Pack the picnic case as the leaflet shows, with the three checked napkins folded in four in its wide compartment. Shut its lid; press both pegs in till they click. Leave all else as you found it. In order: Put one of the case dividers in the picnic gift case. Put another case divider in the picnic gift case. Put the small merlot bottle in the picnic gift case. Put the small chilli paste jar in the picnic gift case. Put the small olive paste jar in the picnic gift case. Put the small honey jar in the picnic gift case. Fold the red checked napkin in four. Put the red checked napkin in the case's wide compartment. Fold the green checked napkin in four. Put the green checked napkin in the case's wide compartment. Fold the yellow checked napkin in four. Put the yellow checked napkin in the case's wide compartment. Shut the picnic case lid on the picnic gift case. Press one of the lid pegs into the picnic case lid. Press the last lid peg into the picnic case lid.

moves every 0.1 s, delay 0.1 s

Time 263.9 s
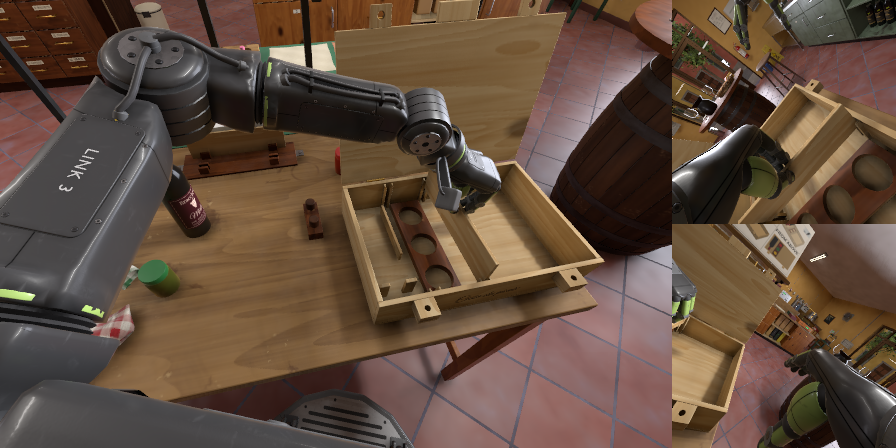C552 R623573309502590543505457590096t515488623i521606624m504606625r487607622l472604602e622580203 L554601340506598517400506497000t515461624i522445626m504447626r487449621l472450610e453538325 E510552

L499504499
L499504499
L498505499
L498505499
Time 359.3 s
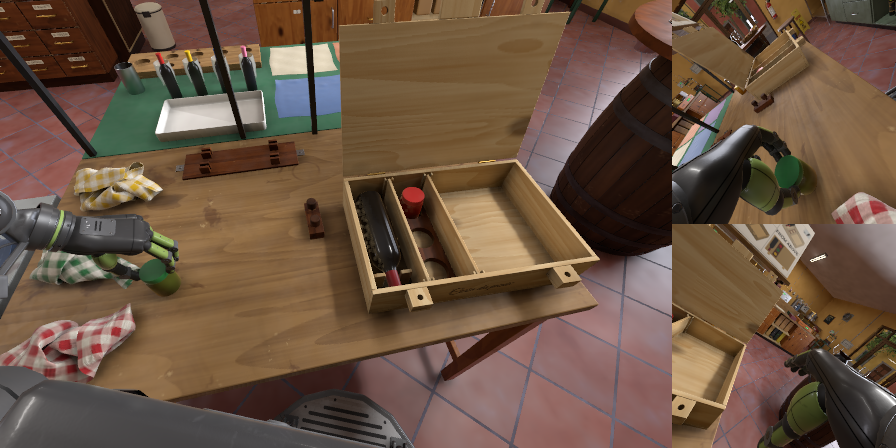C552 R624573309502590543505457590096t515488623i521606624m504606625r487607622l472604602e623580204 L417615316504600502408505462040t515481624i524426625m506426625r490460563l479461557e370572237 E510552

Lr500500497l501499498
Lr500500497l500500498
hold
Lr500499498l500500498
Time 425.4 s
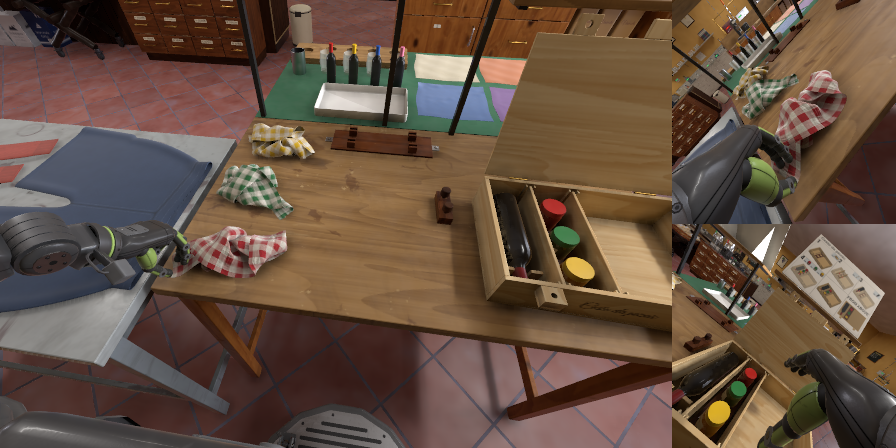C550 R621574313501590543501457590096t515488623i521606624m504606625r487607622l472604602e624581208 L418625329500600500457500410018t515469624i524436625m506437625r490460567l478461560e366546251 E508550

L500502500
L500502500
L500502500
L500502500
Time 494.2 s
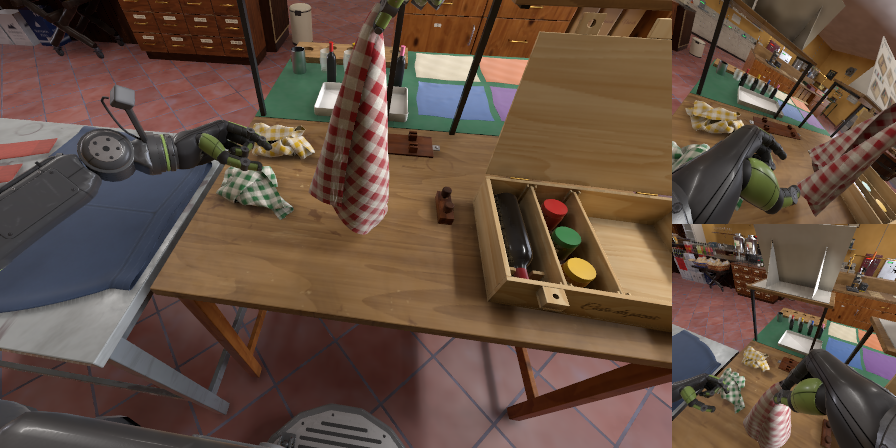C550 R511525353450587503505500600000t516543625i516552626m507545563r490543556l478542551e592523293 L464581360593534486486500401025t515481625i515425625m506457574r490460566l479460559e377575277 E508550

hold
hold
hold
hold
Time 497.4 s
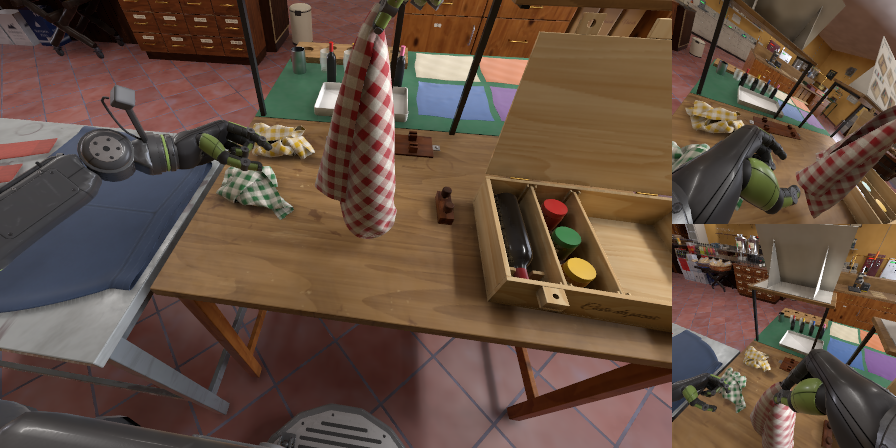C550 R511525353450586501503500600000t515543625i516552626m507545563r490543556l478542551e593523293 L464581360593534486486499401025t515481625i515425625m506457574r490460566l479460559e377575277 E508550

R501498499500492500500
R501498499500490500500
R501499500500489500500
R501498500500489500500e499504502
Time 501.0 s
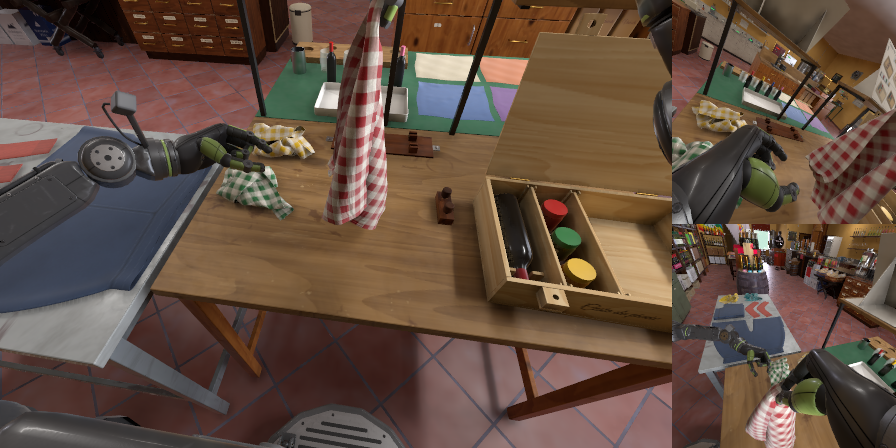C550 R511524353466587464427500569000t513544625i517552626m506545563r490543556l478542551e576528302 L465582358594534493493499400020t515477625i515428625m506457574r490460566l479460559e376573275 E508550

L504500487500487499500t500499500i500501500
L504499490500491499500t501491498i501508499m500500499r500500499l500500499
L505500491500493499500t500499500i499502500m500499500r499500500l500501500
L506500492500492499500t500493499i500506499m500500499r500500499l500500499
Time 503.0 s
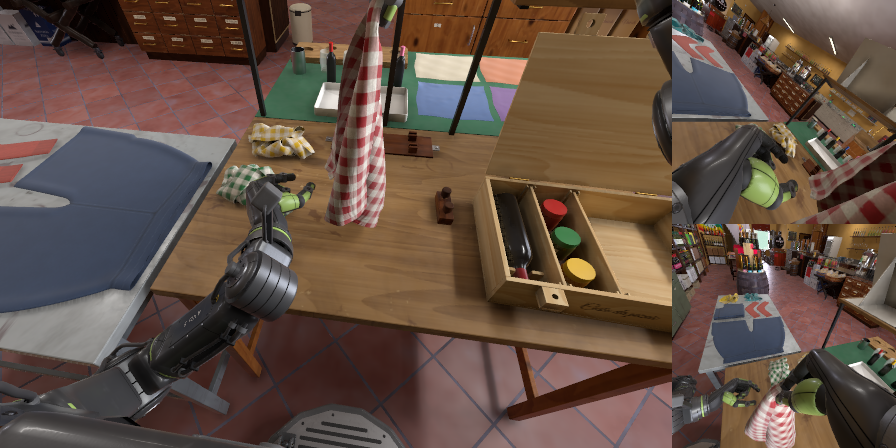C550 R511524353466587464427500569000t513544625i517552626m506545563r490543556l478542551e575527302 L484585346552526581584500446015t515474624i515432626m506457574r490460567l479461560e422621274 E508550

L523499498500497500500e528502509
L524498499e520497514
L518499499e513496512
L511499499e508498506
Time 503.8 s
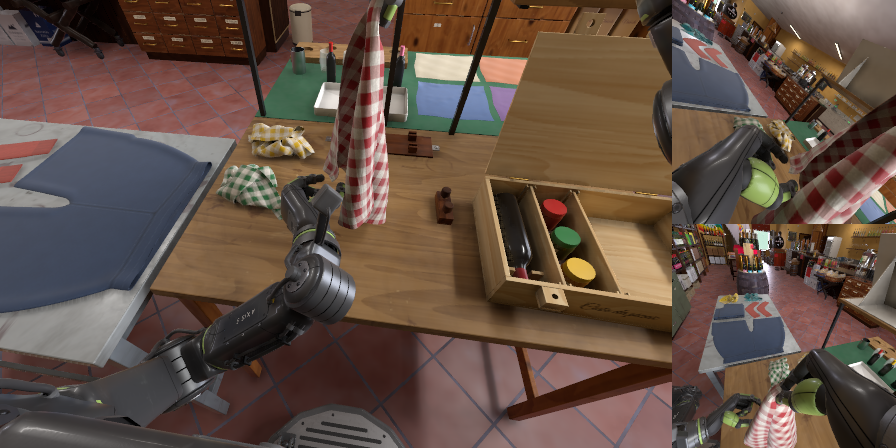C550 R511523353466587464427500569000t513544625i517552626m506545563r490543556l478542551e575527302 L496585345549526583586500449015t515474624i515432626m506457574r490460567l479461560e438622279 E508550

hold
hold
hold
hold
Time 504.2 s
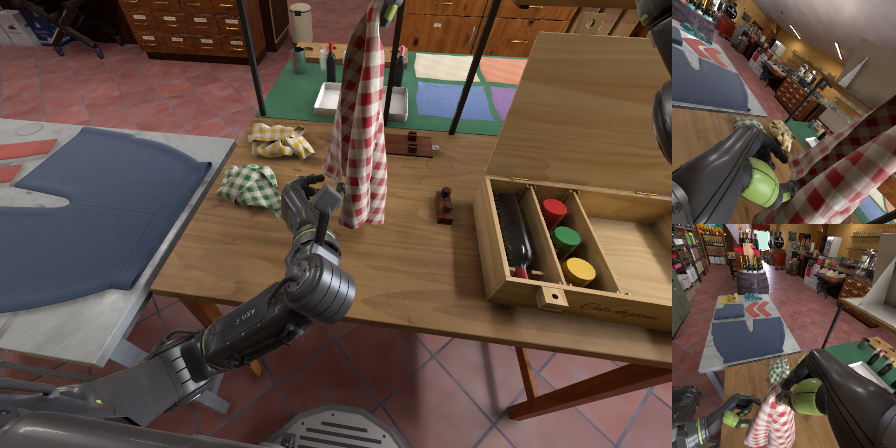C550 R511524353466587464427500569000t513544625i517552626m506545563r490543556l478542551e575527302 L496585345549526583586500449015t515474624i515432626m506457574r490460567l479461560e438622279 E508550

hold
L499499500
hold
L499499499
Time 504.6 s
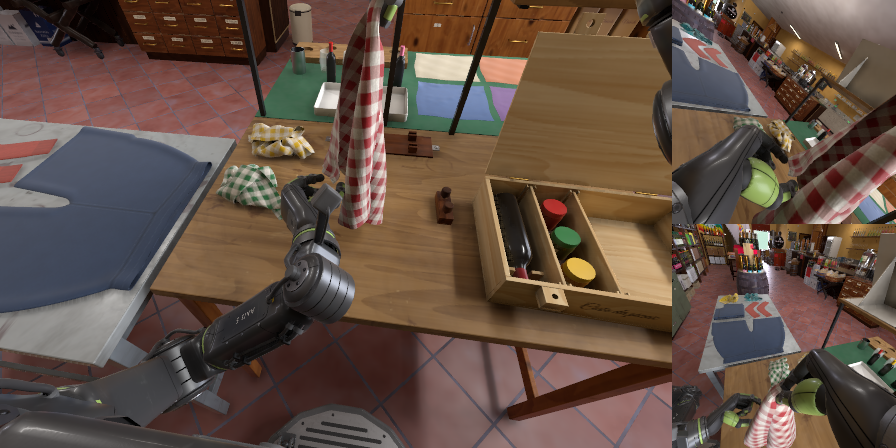C550 R511524353466587464427500569000t513544625i517552626m506545563r490543556l478542551e575527302 L496585346549526583586500449015t515474624i515432626m506457574r490460567l479461560e438622279 E508550

hold
hold
hold
hold
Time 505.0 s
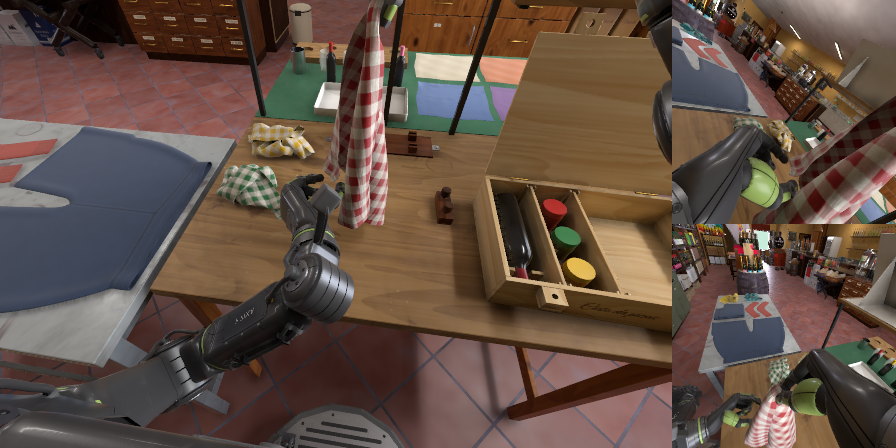C550 R511524353466587464427500569000t513544625i517552626m506545563r490543556l478542551e575527302 L495585346549526583586500449015t515474624i515432626m506457574r490460567l479461560e438622279 E508550

hold
hold
hold
hold
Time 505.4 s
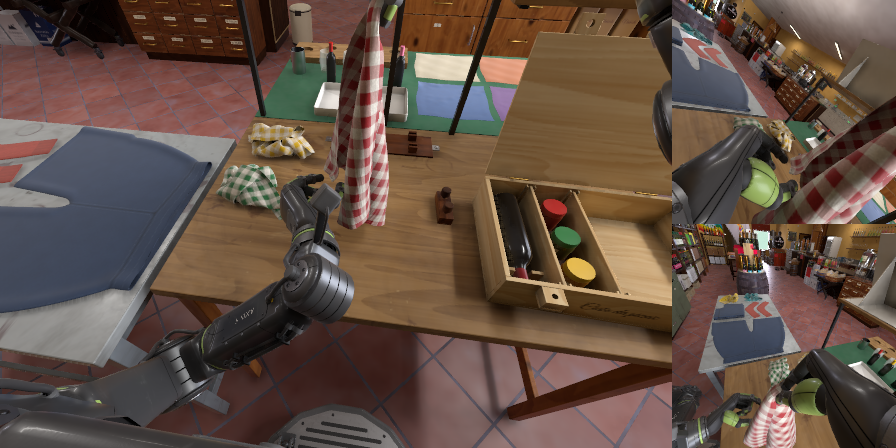C550 R511524353466587464427500569000t513544625i517552626m506545563r490543556l478542551e575527302 L495585346549526583586500449015t515474624i515432626m506457574r490460567l479461560e438622279 E508550

hold
L501499500
L502499501
L503499503
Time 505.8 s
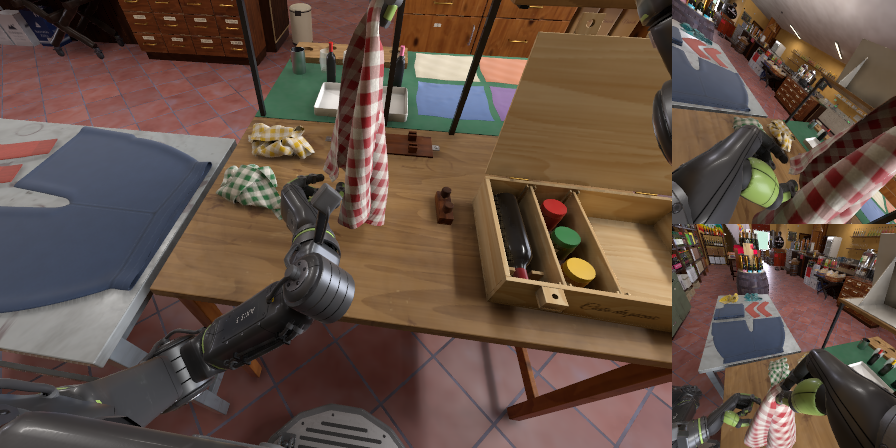C550 R511524353466587464427500569000t513544625i517552626m506545563r490543556l478542551e575527302 L496585346549526583586500449015t515474624i515432626m506457574r490460567l479461560e438622279 E508550

L504498505
L503498506
L502498506
L501498506
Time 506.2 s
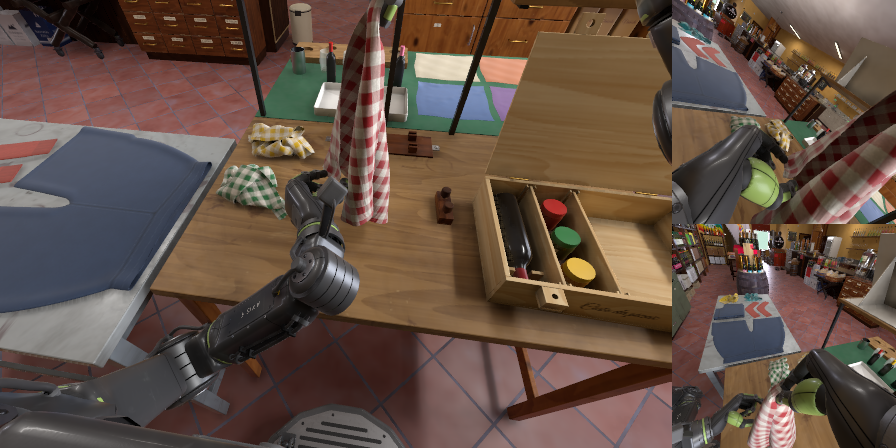C550 R511524353466587464427500569000t513544625i517552626m506545563r490543556l478542551e575527302 L497585348549526583586500449015t515474624i515432626m506457574r490460567l479461560e439621281 E508550

L501498506
L501498505
hold
L500499500
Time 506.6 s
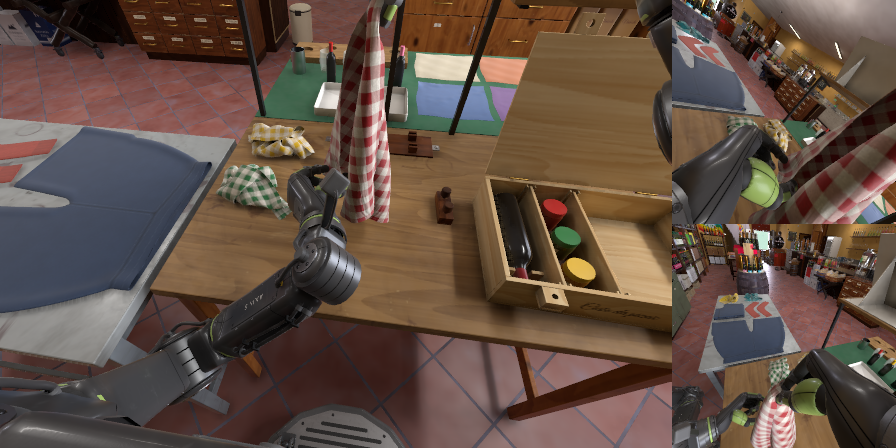C550 R511524353466587464427500569000t513544625i517552626m506545563r490543556l478542551e575527302 L498584351549526583586500449015t515474624i515432626m506457574r490460567l479461560e440621282 E508550

hold
hold
hold
hold
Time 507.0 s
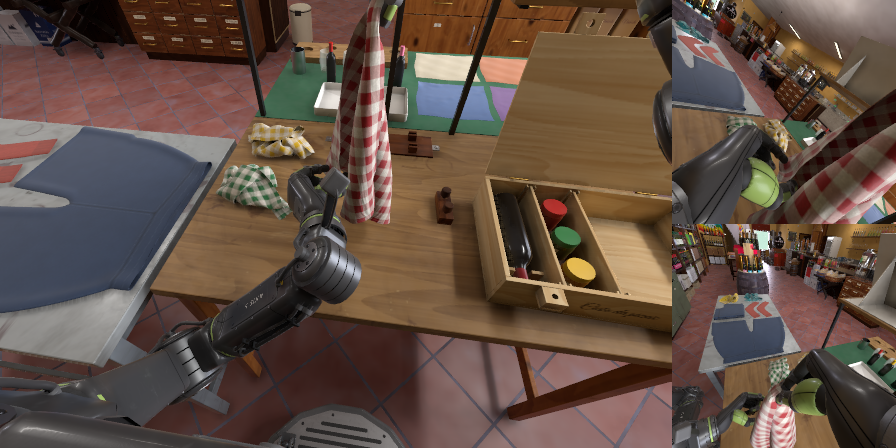C550 R511524353466587464427500569000t513544625i517552626m506545563r490543556l478542551e575527302 L498584351549526583586500449015t515474624i515432626m506457574r490460567l479461560e440621282 E508550

hold
hold
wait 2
L500499500t500494500i500507500
hold
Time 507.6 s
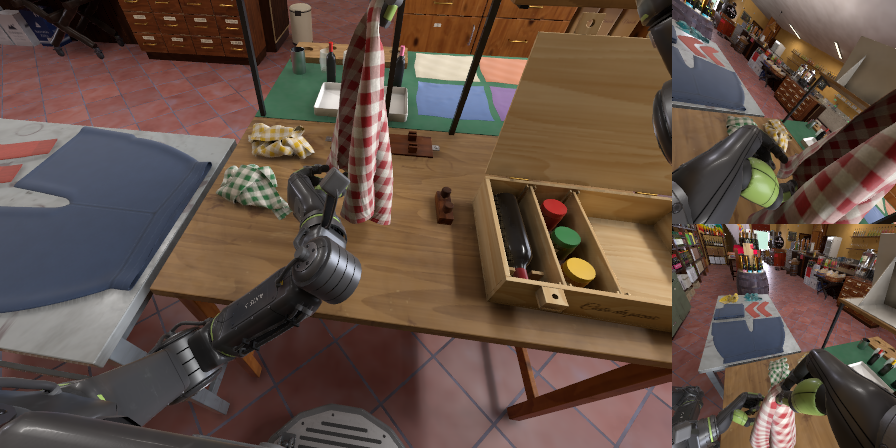C550 R511524353466587464427500569000t513544625i517552626m506545563r490543556l478542551e575527302 L498584351549526583586500449014t515474624i515432626m506457574r490460567l479461560e440621282 E508550

L500499500i500508500
L501499500t500495500i501507500
Lt500496500i501507500
Lt500496500i501508499
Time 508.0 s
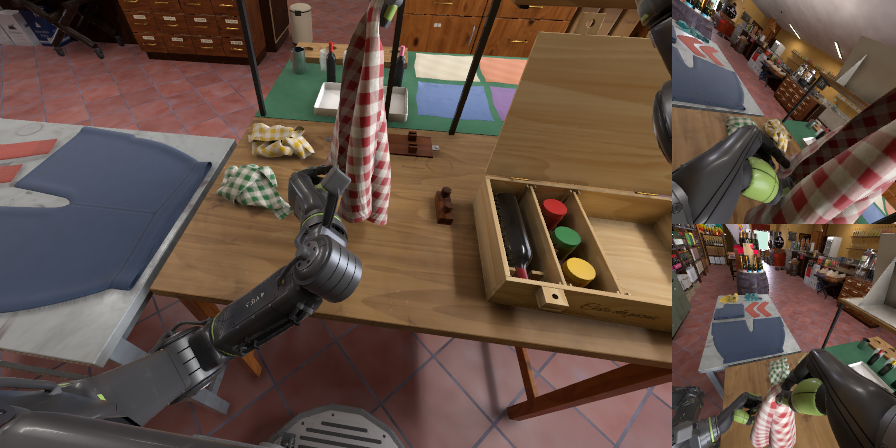C550 R511524353466587464427500569000t513544625i517552626m506545563r490543556l478542551e575527302 L498584352549526583586500449002t515467625i516442626m506456575r490460567l479461560e440621282 E508550

Lt500495500i501507499
Lt500495500i501506499
Lt500495500i501505499
Lt500494500
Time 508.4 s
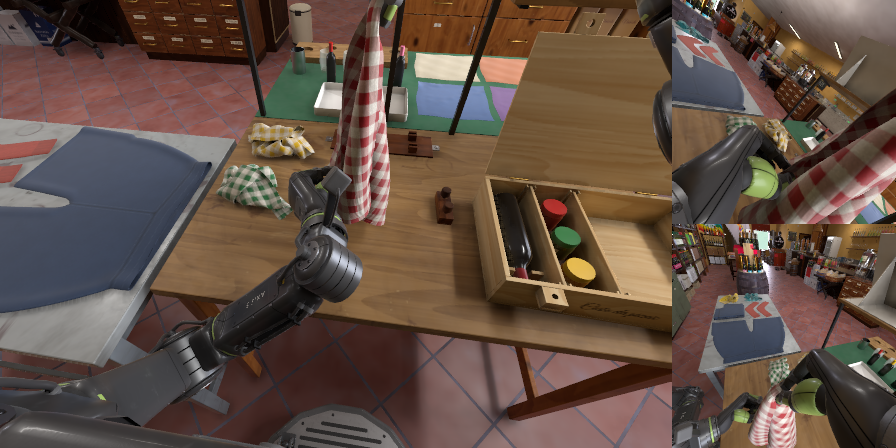C550 R511524353466587464427500569000t513544625i517552626m506545563r490543556l478542551e575527302 L498584352549526583586500449000t515462625i517448626m506456575r490460567l479461560e440621282 E508550

Lt500492499
Lt501490496i501508497m500500499r500500499l500500499
Lt503477490i504522490m500500497r500500497l500500497
L498499499500501500500t505465482i507533481
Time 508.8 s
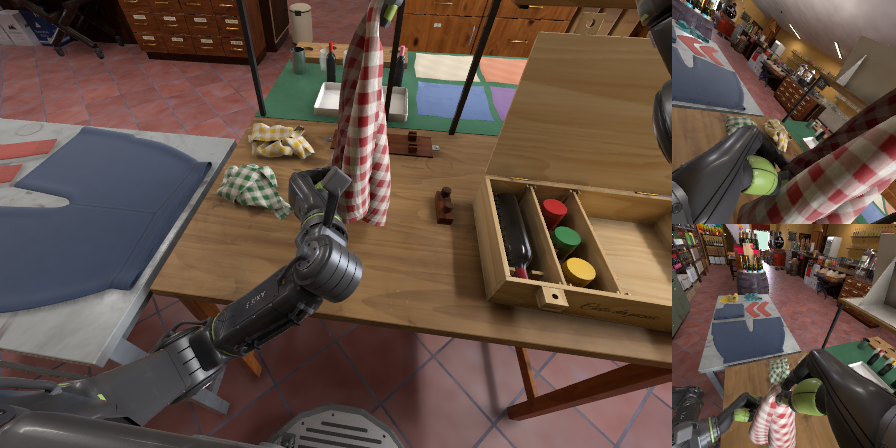C550 R511524353466587464427500569000t513544625i517552626m506545563r490543556l478542551e575527302 L498584352549526583586500449000t515462626i517449625m506456574r490460566l479461559e440621282 E508550

R502499498500502500500 L495498500499503501500t505460480i508535479m500500497r500500497l501500497
R504499498500505500500 L492497501498506502500m500500497r500500497l501499498e483495505
R506500497500506500500 L489495502497510503500m500500497r500500497l501499498
R507500497500507500500i508463478 L487494503496512503500m500500497r500500497l500499498
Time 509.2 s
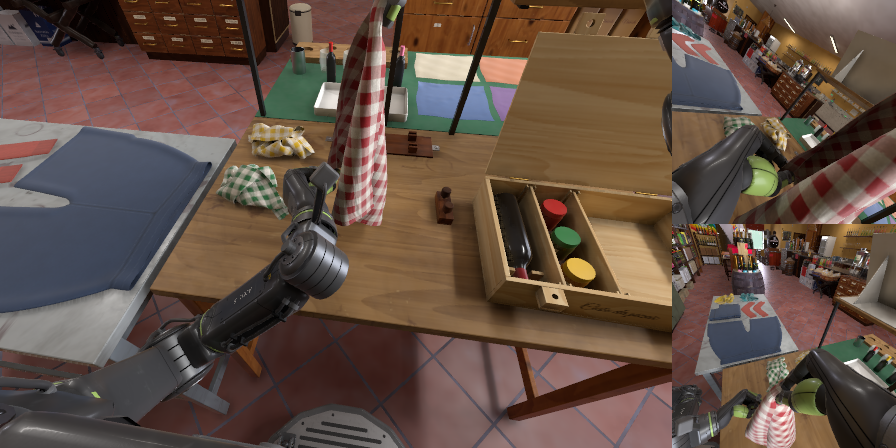C550 R512524353464587465431500572000t513544625i517552626m506545563r490543556l478542551e577528302 L496584352554529579583500444000t515461625i517449625m506456570r490460562l479460556e436620283 E508550

R508500497500508500500e517501493 L486493503496512504500m500500497r500500497l500500498
R509500497500509500500 L487492502496512504500m500500497l500500498
R510500497500509500500 L488491502496513503500m500500497r500499497l500499498
R510501497500509500500 L489490503496513503500m500500497l500499498
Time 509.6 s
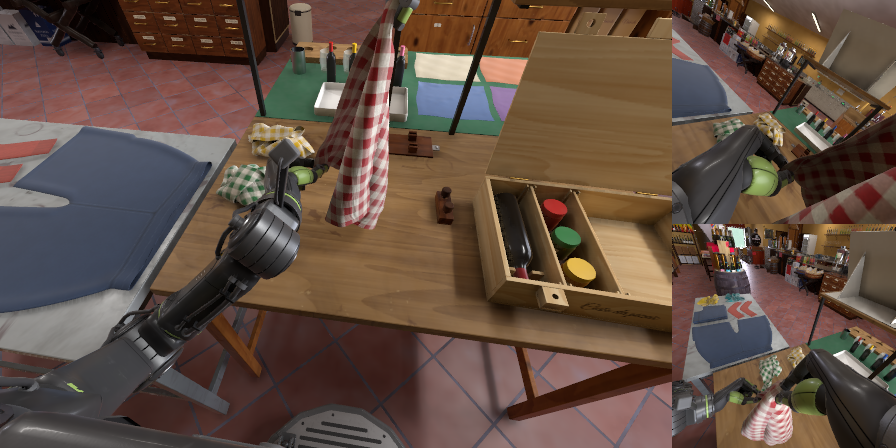C550 R516524353460587470440500580000t513544625i517552626m507545563r490543556l478542551e585529299 L491582353566537566571500429000t515460625i517449625m506456566r490460559l479460553e425616285 E508550

R510502496500509500500 L489490503496512504500
R510502496500509499500 L489490503496512505500m500499498r499499499l500499499e474480509
R511502496501509499500 L490489503497512506500e475478509
R511502496501509499500 L490487503497511507500r500499499e478478510
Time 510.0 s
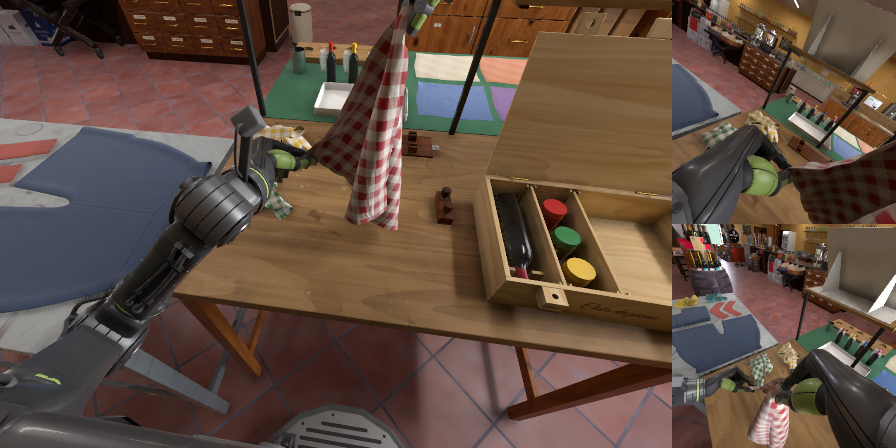C550 R520525352457587476452500588000t513544625i517552626m507545563r490543556l478542551e591530296 L486578354574545550556500417000t514460625i517449626m506456563r490459557l478458551e413609288 E508550

R512504496500509499500 L491486503497511507500r500498499
R513505497500509499500 L491484503497511507500
R512505497501509499500 L491483503496511507500
R512505496501509499500 L492482503496511507500
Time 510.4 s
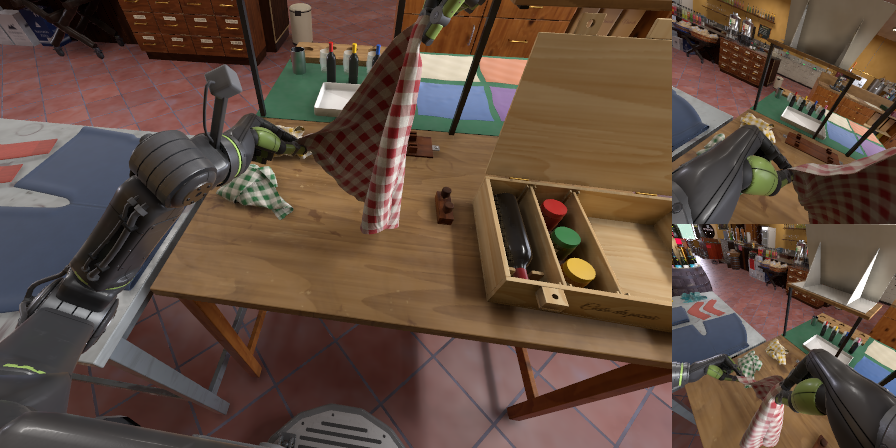C550 R525528351455588483464500593000t513543625i517552626m506545563r490543556l478542551e598531293 L482573356576555536542501409000t514459625i517449626m506455563r490457556l478458551e405600292 E508550

R511505496500509499500 L493482503497511506500
R511505496500509499500 L494481503497511506500
R510506496500509499500 L495481502497511507500
R509507496500508499500 L496481501498511508500t506464481
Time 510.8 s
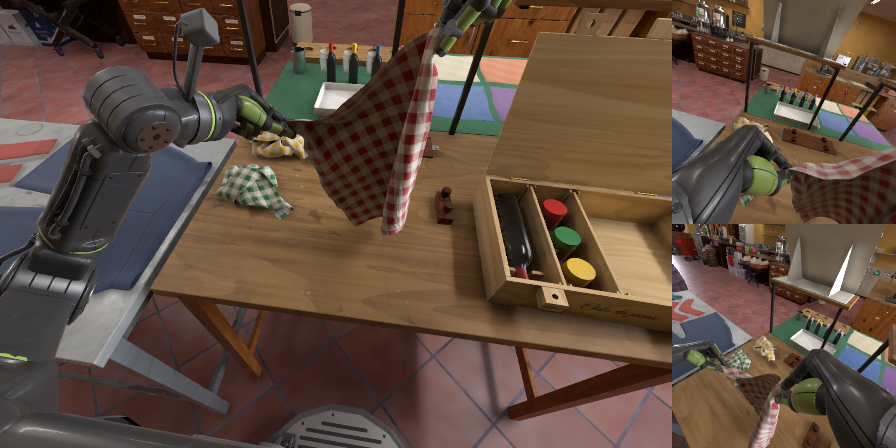C550 R530530350454588489478500597000t513543625i517552626m507545563r490543556l478542551e604532289 L479565357574564520526500403000t513459624i517449626m506455563r490457556l478458551e401590297 E508550

R509508497501508499500 L497481501499510508500
R509509497501509498500 L498480501499509509500
R509510496500509498500 L499479501499509510500
R508512496500509498500 L499478501499510510500
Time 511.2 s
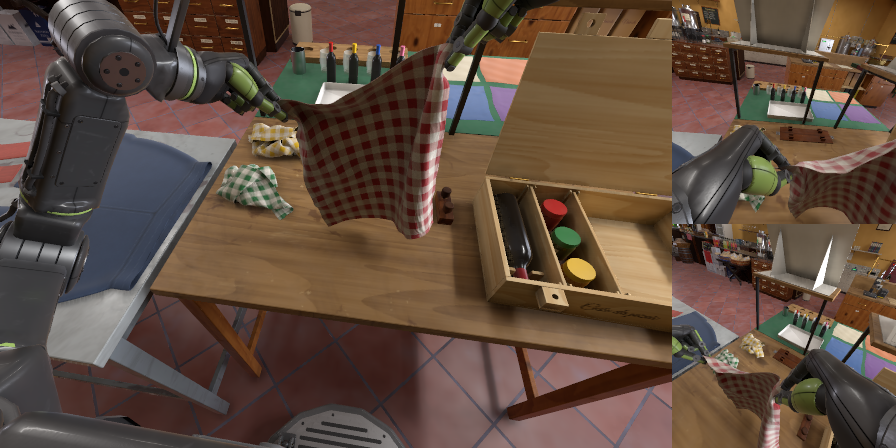C550 R534535350455589496490500600000t513543625i517552626m507545563r490543556l478542551e608534285 L477558357567574508511501401000t513458624i517449626m506455563r490457556l478458551e401580303 E508550

R507513497500509498500 L500478501500510509500
R506512497500508499500e506501494 L500478500500509509500
R506511497500507499500e505499494 L500477500500509509500
R505508497500506499500 L500480500500508508500t513471485i505524483
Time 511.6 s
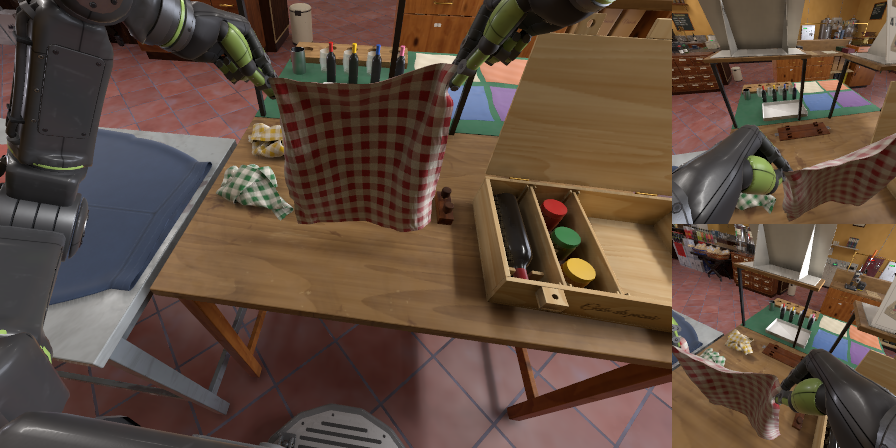C550 R537541349456590501503500600000t514543625i517552626m507545563r490543556l478542551e611535282 L477549358556583498496500400000t506446619i520467618m506455562r490457556l478458551e405569310 E508550

R503506498500505499500 L500486499500505506500t511480490i502511492
R501504499 L501492499500503503500t510483491i501506495
L500496499t511483491
Li502507494
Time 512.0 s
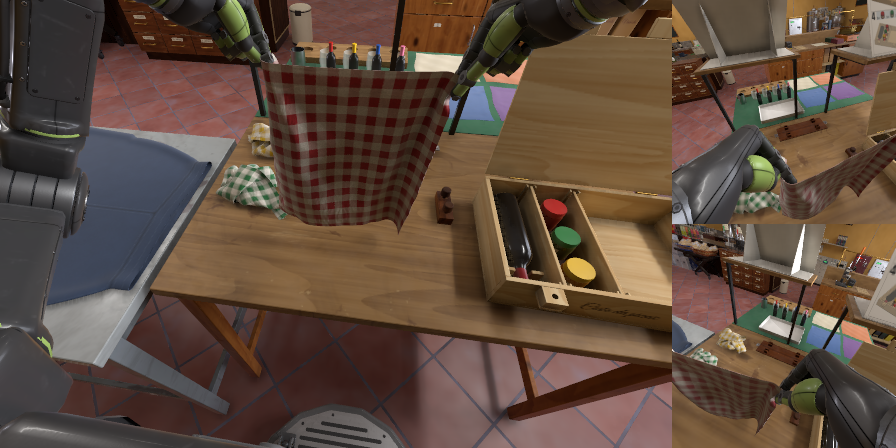C550 R538543349458591504509500600000t514543625i517552626m507545563r490543556l478542551e612535281 L477544358550587494489500401000t508441617i521474613m506453562r490457556l478458551e408562313 E508550

Li501506496
hold
hold
Li502508494m501502500
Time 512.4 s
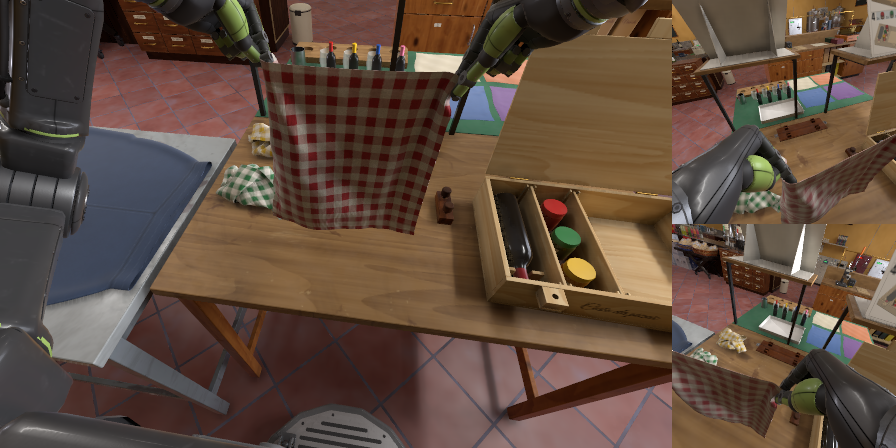C550 R538543349458591504509500600000t514543625i517552626m507545563r490543556l478542551e612535281 L477544358550587494489500401000t510441617i521473614m506452563r490457556l478458551e408562313 E508550

Lt508485492
hold
hold
hold
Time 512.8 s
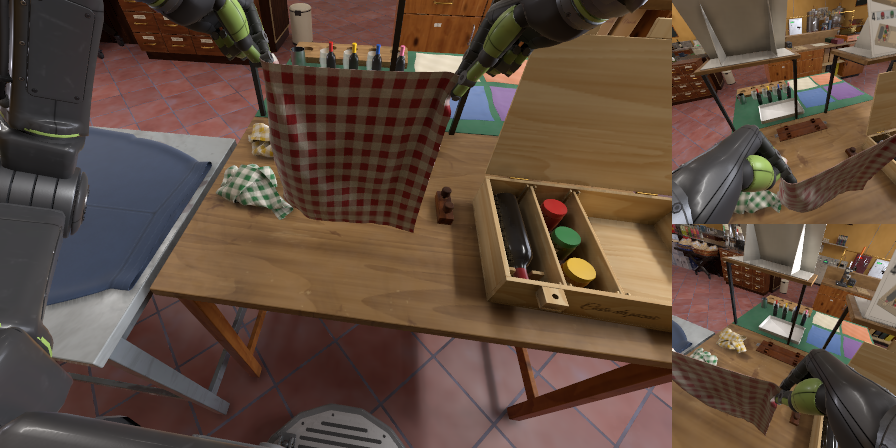C550 R538543349458591503509500600000t514543625i517552626m507545563r490543556l478542551e612535281 L477544358550587494489500401000t509440617i521473614m506452563r490457556l478458551e408562313 E508550

hold
hold
hold
hold
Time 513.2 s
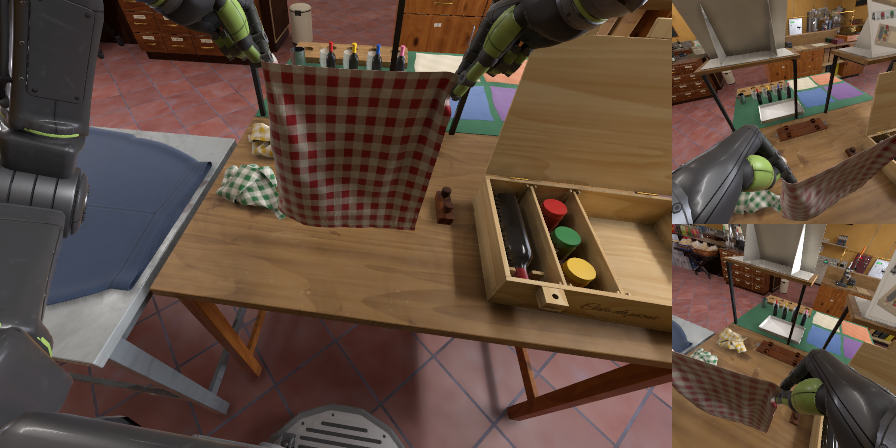C550 R538543349458591503509500600000t514543625i517552626m507545563r490543556l478542551e612535281 L477544358550587494489500401000t510440617i521473614m506452563r490457556l478458551e408562313 E508550

hold
hold
hold
hold
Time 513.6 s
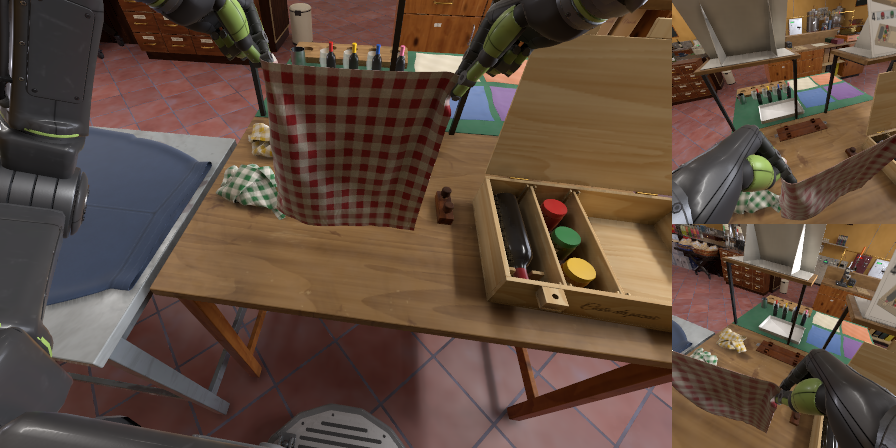C550 R538543349458591503509500600000t514543625i517552626m507545563r490543556l478542551e612535281 L477544358550587494489500401000t510440617i521473614m506452563r490457556l478458551e408562313 E508550

hold
hold
hold
hold
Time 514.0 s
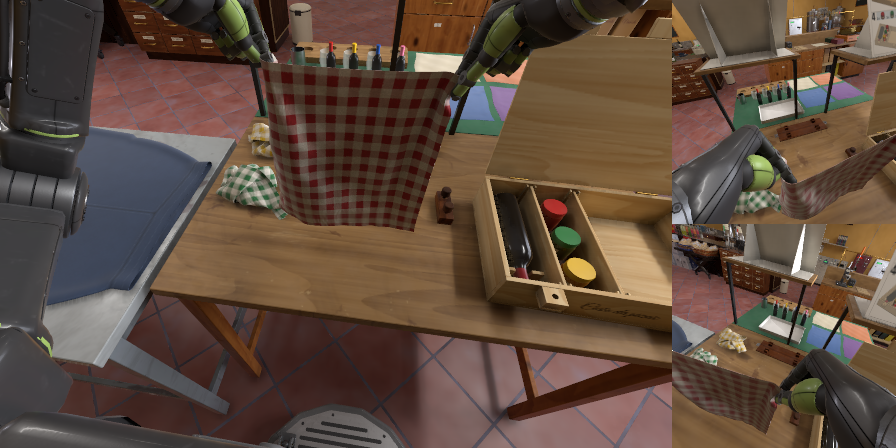C550 R538543349458591503509500600000t514543625i517552626m507545563r490543556l478542551e612535281 L477544358550587494489500401000t510440617i521473614m506452563r490457556l478458551e408562313 E508550

hold
hold
hold
hold
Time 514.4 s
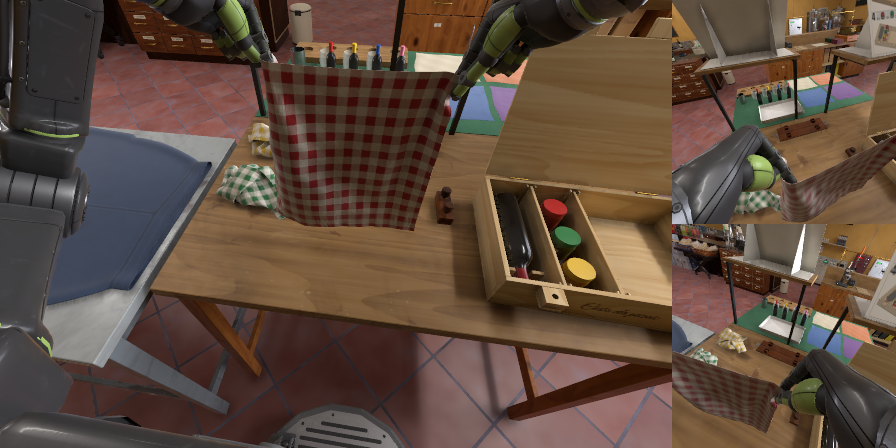C550 R538543349458591503509500600000t514543625i517552626m507545563r490543556l478542551e612535281 L477544358550587494489500401000t510440617i521474614m506452563r490457556l478458551e408562313 E508550

R499499498
hold
R500499499
hold
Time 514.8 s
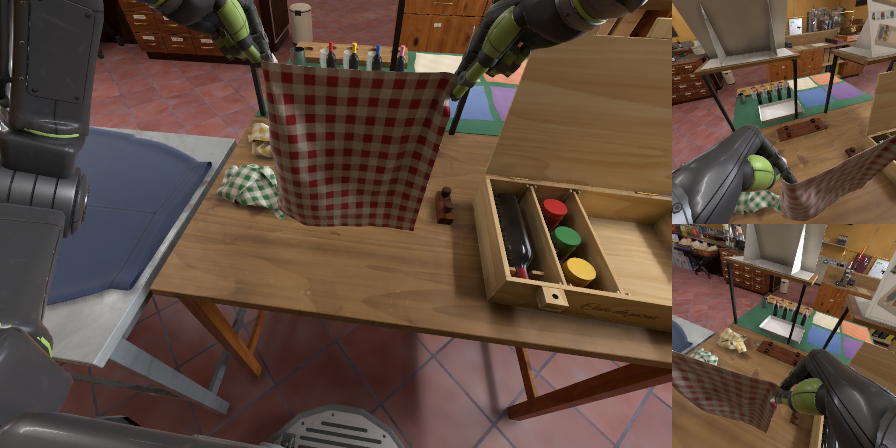C550 R538543349458591504509500600000t514543625i517552626m507545563r490543556l478542551e612535281 L477544358550587494489500401000t510440617i521474613m506452563r490457556l478458551e408562313 E508550

hold
hold
hold
hold
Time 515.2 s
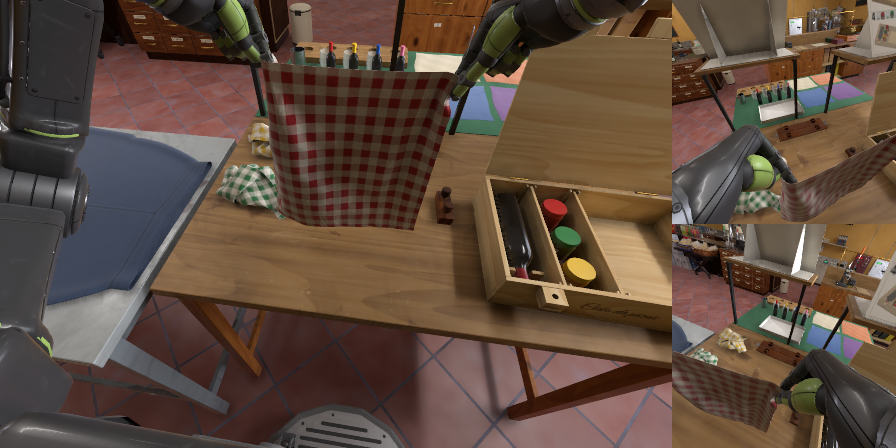C550 R538543349458591503509500600000t514543625i517552626m507545563r490543556l478542551e612535281 L477544358550587494489500401000t510440617i521474613m506452563r490457556l478458551e408562313 E508550

hold
hold
hold
hold
hold
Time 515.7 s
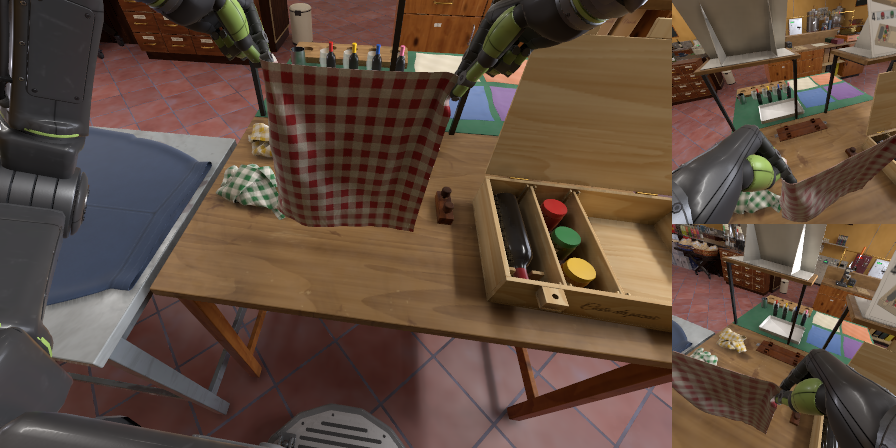C550 R538544349458591503509500600000t514543625i517552626m507545563r490543556l478542551e612535281 L477544358550587494489500401000t510440617i522474613m506452563r490457556l478458551e408562313 E508550

hold
hold
hold
R500502503 L500502504
R500505508 L500505509
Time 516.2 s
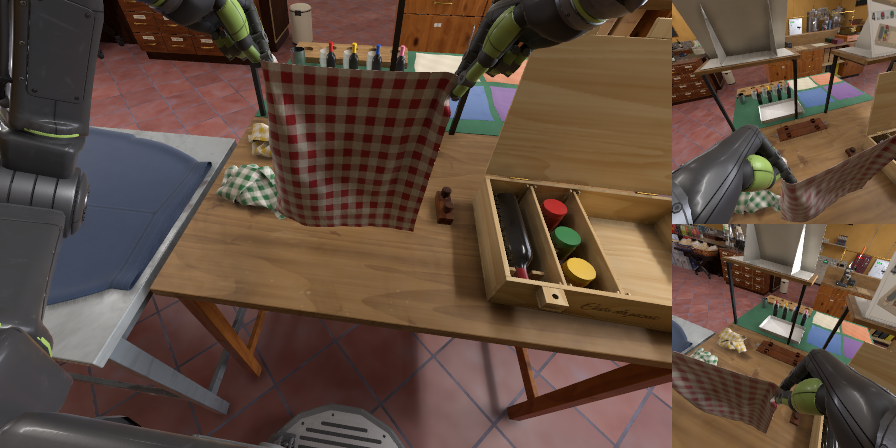C550 R538543349458591503509500600000t514543625i517552626m507545563r490543556l478542551e612535281 L477544358550587494489500401000t510440617i522474613m506452563r490457556l478458551e408562313 E508550

R500510513 L500510513
R500514515 L500514515
R500519514 L500518514
R499522510 L499522511
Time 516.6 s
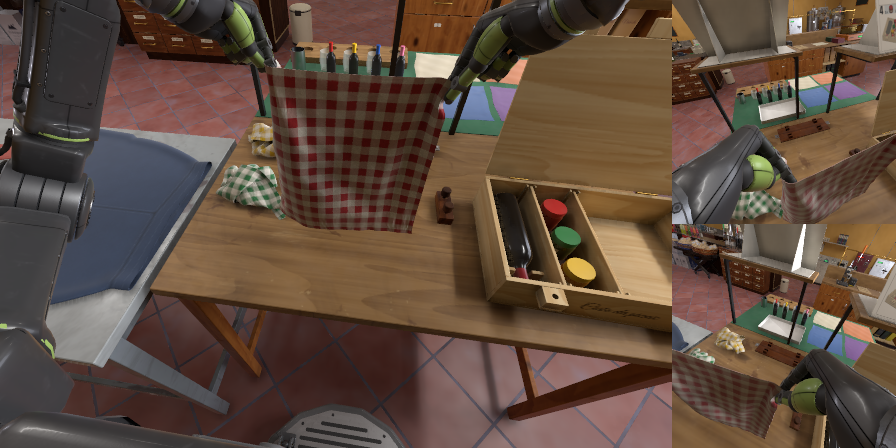C550 R538548355458591503509500600000t514543625i517552626m507545563r490543556l478542551e611537283 L477548364550586494489500401000t510440617i522474613m506452563r490457556l478458551e408564313 E508550

R499525503 L499525503
R499526495 L499526495
R499524488499501500500 L498524489499499500500
R498521483498501500500 L497522484498500501500
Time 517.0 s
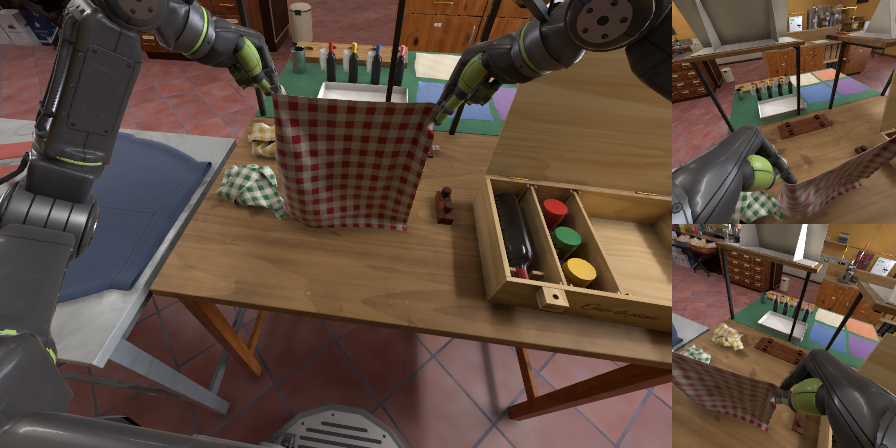C550 R537559357458591503509500600000t514543625i517552626m507545563r490543556l478542551e611543283 L476559366550586494489500401000t510440617i522474613m506452563r490457556l478458551e406571310 E508550

R497518479497500500500 L497518479497500501500
R496515476497500501500e509503490 L497515476497500501500
R496514475497500501500 L497513475496500501500
R497514475496500500500 L497514475496500500500
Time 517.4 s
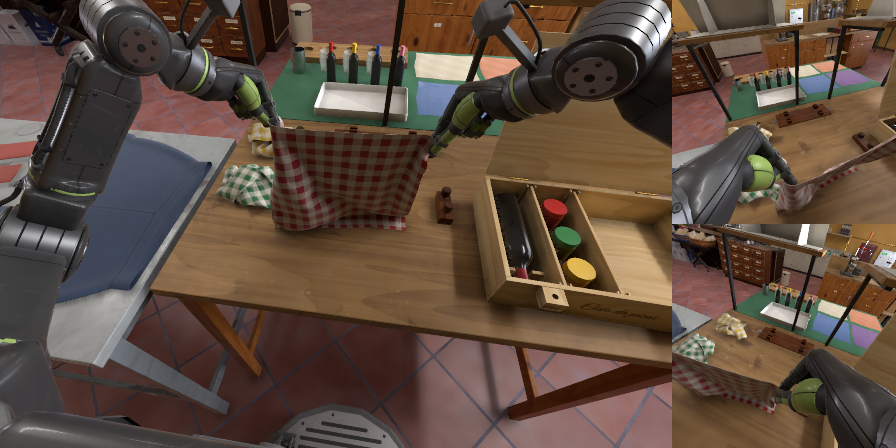C550 R536568349457590500509504599000t514543625i517552626m507545563r490543556l478542551e615546280 L475568358549587491490496401000t510441617i522474613m506452563r490457556l478458551e401577305 E508550

R497515476496500500500 L496516476496500500500
R497516477496500501500 L496517477496500501500
R496517477495500501500 L497516478496501501500
R497517477495500501500 L497517478496501501500
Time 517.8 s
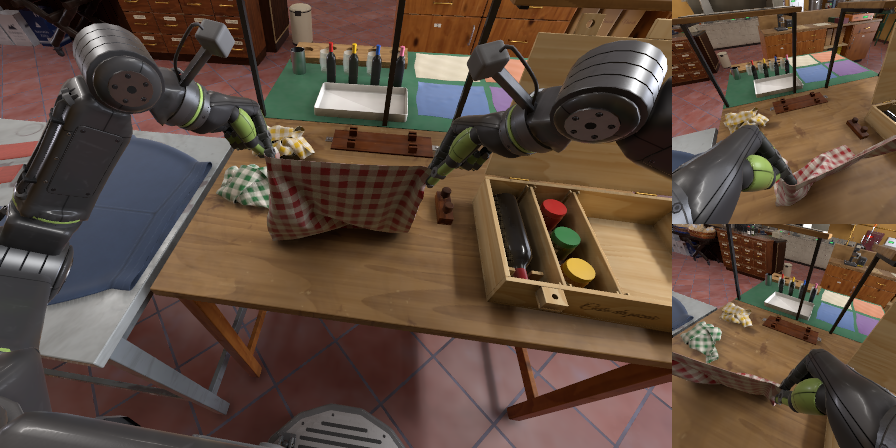C550 R535575339457590495509509599000t514544625i517552626m507545563r490543556l478542551e618549277 L473576347549586486490490401000t510441617i522474613m506452563r490457556l478458551e396581299 E508550

R497517477496500500500 L497518478496500501500
R497517477496500500500 L497518478496500501500e487503485
R497517478496500501500 L497518478496500501500
R496518479496499501500 L497518478495500501500
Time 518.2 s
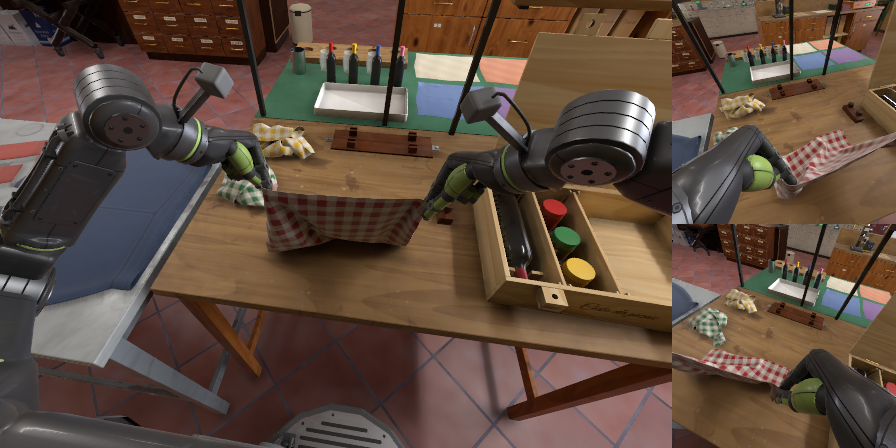C550 R534583329456589490509516598000t513544625i517552626m507545563r490543556l478542551e620552274 L472584338548586481490484402000t510441617i522474613m506452563r490457556l478458551e391583293 E508550

R497518479496499501500 L497518479495500501500
R497518479496500501500 L497518480496500500500
R497516481496500500500 L497516482497500500500
R498514484497500500500e502502496 L498514484497501501500
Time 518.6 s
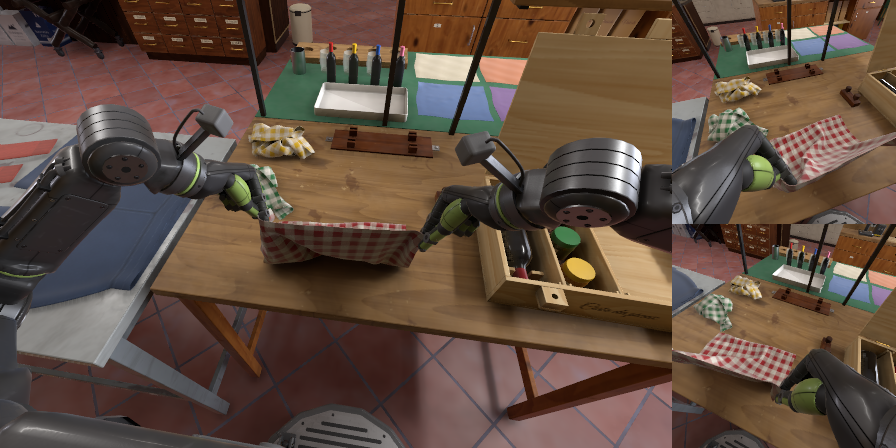C550 R532592320455588484509522597000t513544625i517552626m507545563r490543556l478542551e622555271 L471592328547585475490477403000t510441617i522474613m506452563r490457556l478458551e387585286 E508550

R499510488498500500500 L498510488
R499507492498500500500 L499507492498500501500
R499504495 L500503496
L500500498500500500500
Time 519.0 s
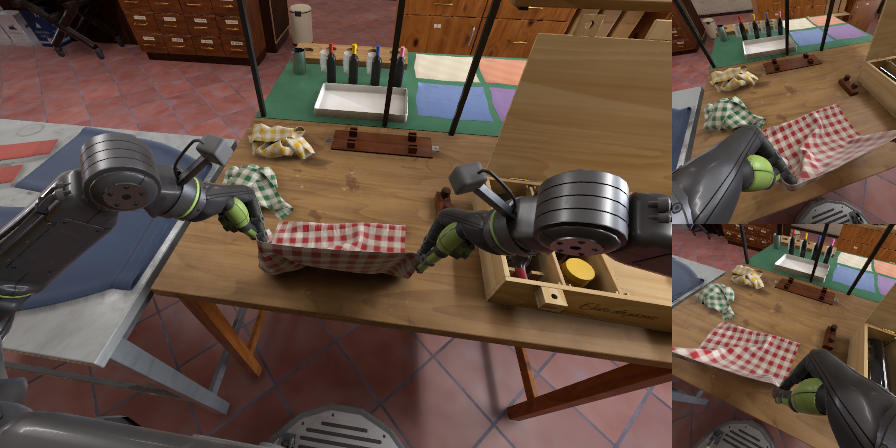C550 R531597315455587481509526596000t513544625i517552626m507545563r490543556l478542551e622557270 L470597323546584472490474404000t510441617i522474613m506452563r490457556l478458551e384586282 E508550

hold
L500499499
hold
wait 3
R499498500500499500500 L499497498500499500500
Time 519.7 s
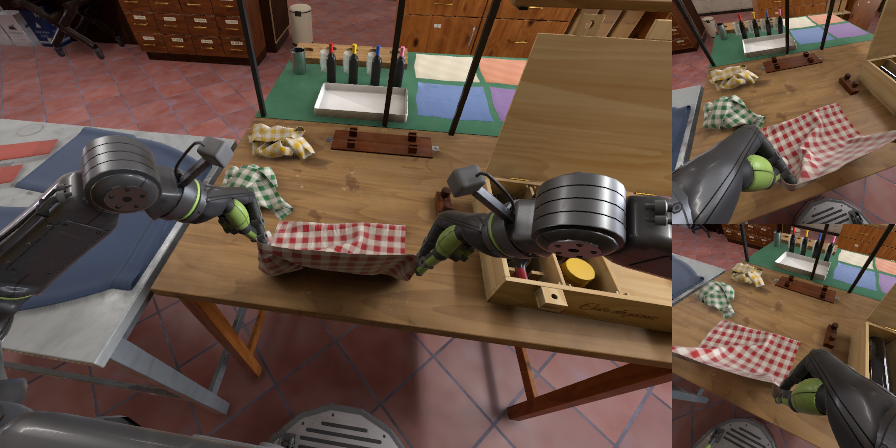C550 R531598314455587480509526596000t513544625i517552626m507545563r490543556l478542551e622557270 L470598323546584472490474404000t510441617i522474613m506452563r490457556l478458551e384586281 E508550

R498498502500498500500 L497495497500498500500
R497497505500497500500 L495493496500497500500
R496497506500496500500 L494491495500496500500
R495497507500495500500 L494490494500495500500
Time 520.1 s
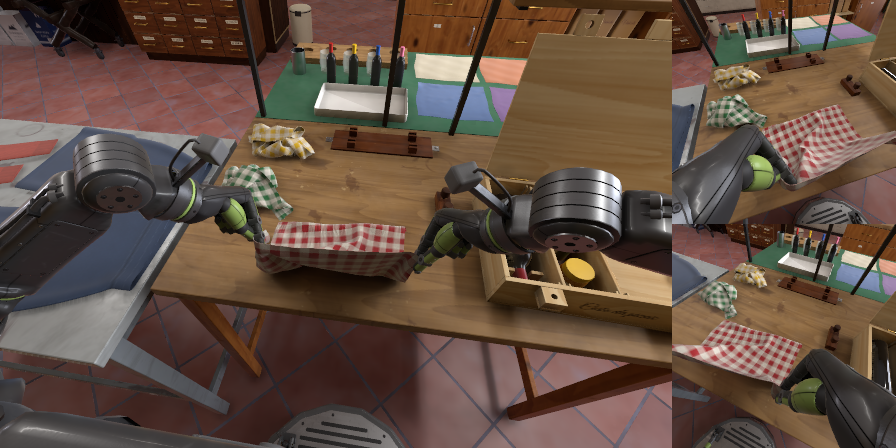C550 R530597315455587479506526596000t513544625i517552626m507545563r490543556l478542551e622557271 L469596322547584473492473404000t510441617i522474613m506452563r490457556l478458551e383585281 E508550

R495497506500495500500 L494491494500495500500
R496497504501497500500 L495493495500496500500
R498498503501498501500 L497495496
R499498501 L499497498
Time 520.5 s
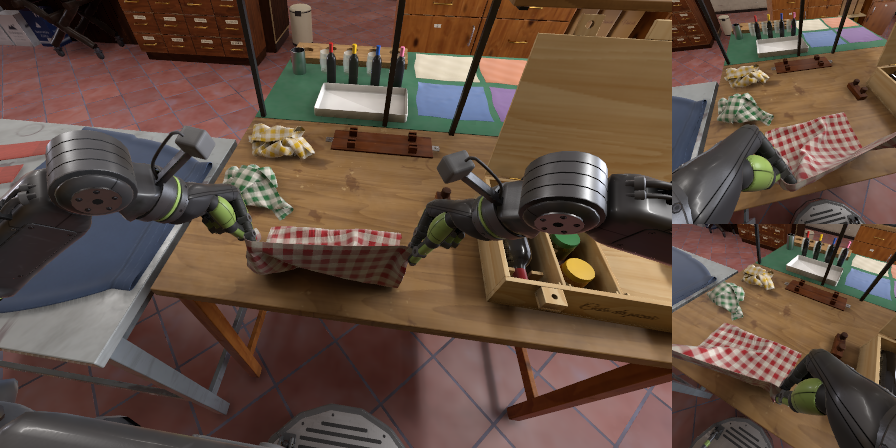C550 R529596318457587477500526597000t513544625i517552626m507545563r490543556l478542551e620557274 L466593320549584476499473404000t510441617i522474613m506452563r490457556l478458551e381582279 E508550

R500499499
hold
hold
hold
R500500502499500500500 L500500502
